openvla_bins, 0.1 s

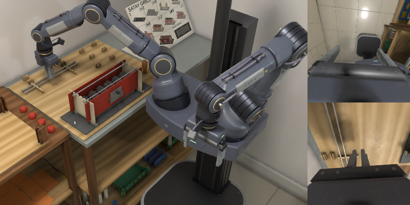R -482 -128 1823, -1 76 65, 77 42 -48, 12. L 152 155 1220, -2 76 65, -77 -42 48, 110. Base. Camera 1178, 2 -76 -64

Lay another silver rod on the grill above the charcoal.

113 130 135 128 128 128 28 128 128 128 128 128 128 255 128 128 128
